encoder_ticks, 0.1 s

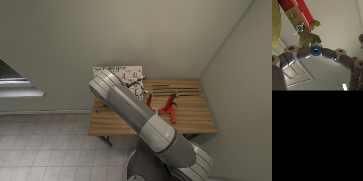R joints -64 66 -12 86 -90 131 46, 448 218 311, 20 -98 0, 85 17 50, 21, tips 0 -26 159, 30 95 176, 0 18 160, -30 95 176. Torso joints 974. Base. Camera 9 172 981, 54 12 -83, 22 -98 0
1317,2796,1915,3030,1019,3536,2568,21,0,-26,159,30,95,176,0,18,160,-30,95,176,974,0,0,2048

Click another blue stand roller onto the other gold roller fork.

1324,2808,1915,3013,1025,3536,2565,6,0,-17,154,30,95,176,0,5,153,-30,95,176,974,0,0,2048
